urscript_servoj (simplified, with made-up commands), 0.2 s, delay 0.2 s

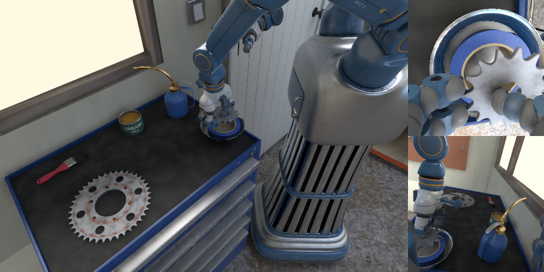R joints 4 45 -13 145 -57 -84 65, 413 -51 247, 69 72 -7, 72 -68 12, 115, tips 0 -72 116, 15 70 117, -15 70 117. L joints 13 49 13 104 137 -40 -105, 461 166 92, -8 -6 -99, -74 -66 10, 21, tips 0 25 108, 16 -19 109, -15 -19 110. Torso joints 401. Camera 453 798 618, 7 -72 -70, -100 -4 -5
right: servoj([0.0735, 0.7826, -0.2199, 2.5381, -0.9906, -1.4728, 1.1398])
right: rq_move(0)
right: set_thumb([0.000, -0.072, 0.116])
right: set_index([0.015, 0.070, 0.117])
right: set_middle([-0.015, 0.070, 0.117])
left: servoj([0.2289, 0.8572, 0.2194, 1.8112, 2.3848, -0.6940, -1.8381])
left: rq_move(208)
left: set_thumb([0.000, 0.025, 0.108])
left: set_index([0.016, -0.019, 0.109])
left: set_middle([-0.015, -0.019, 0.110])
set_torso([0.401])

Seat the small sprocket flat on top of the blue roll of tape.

right: servoj([0.0733, 0.7832, -0.2197, 2.5370, -0.9901, -1.4723, 1.1404])
left: servoj([0.2340, 0.8894, 0.2105, 1.7978, 2.3697, -0.6750, -1.8337])
left: rq_move(241)
left: set_thumb([0.000, 0.009, 0.096])
left: set_index([0.014, -0.007, 0.101])
left: set_middle([-0.014, -0.007, 0.102])
